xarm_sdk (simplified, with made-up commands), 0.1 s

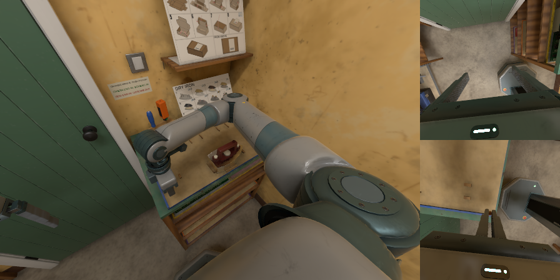R 418 -60 93, 0 0 -100, -100 1 0, 9. L 496 346 142, 0 0 -100, 0 -100 0, 128. Base. Head -34 44. Camera 123 -44 621, 59 -40 -70, -56 -83 0
right.set_servo_cartesian([417.5, -59.9, 92.9, -179.8, 0.1, -90.6])
right.set_gripper_position(57)
left.set_servo_cartesian([496.2, 346.0, 141.8, 179.9, 0.2, 0.0])
left.set_gripper_position(850)
base.move(0.0, 0.0, 0.0)
head.move(-34.2, 44.3)

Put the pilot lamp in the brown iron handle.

right.set_servo_cartesian([424.0, -116.6, 126.1, -180.0, 0.0, -90.6])
right.set_gripper_position(42)
left.set_servo_cartesian([496.2, 345.8, 142.0, 179.9, 0.2, 0.0])
base.move(-0.1, 0.1, 0.0)
